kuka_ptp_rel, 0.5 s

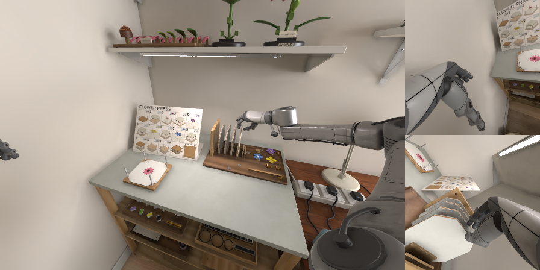R joints 39 97 -61 89 8 18 57, 674 -565 187, 60 -7 -80, 64 64 42, 17, tips 16 34 134, 25 67 135, 7 67 135, -11 43 71. L joints 96 85 -73 104 -93 72 -137, 602 298 306, 0 0 -100, -100 0 0, 104, tips 9 10 133, 25 -112 135, 6 -113 135, -11 -113 131. Torso joints 685. Base. Head -27 30. Camera 136 -42 558, 77 -39 -51, -45 -89 0

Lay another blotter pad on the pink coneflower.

R: PTP_REL {A1 -0.11, A2 0.01, A3 0.15, A4 0.41, A5 0.01, A6 -0.39, A7 -0.02}
R: GRIP(16.8)
